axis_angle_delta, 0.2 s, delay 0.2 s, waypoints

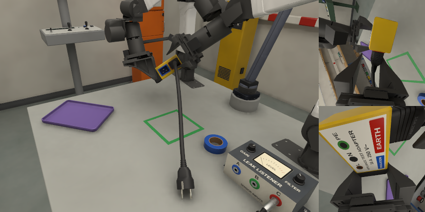R 285 -166 949, -6 42 -90, 45 82 35, 64. L 247 -108 1023, 61 -49 -63, -36 53 -77, 50. Camera 578 476 1232, -38 -78 -50, -91 42 2

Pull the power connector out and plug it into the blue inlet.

right position: 0.0 0.0 0.0; rotation: -0.21 0.89 0.40 0.1; gripper: 5.4
left position: 0.1 -0.2 -0.2; rotation: 0.44 0.86 -0.27 0.6
